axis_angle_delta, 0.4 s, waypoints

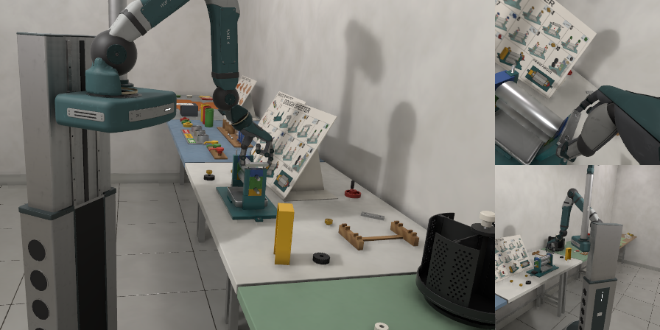R 348 321 1020, -5 11 -99, 80 60 2, 48, tips 15 3 124, 15 87 126, 7 45 63. Base. Camera 841 -995 1389, -36 90 -26, 92 38 6

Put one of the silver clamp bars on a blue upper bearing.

position: 0.1 0.0 -0.8; rotation: 0.54 0.58 0.61 0.2; gripper: 3.3; thumb: 0.1 1.2 0.1; index: 0.1 -1.1 -0.1; middle: 0.0 0.0 0.0
base: 0.0 0.0 0.0
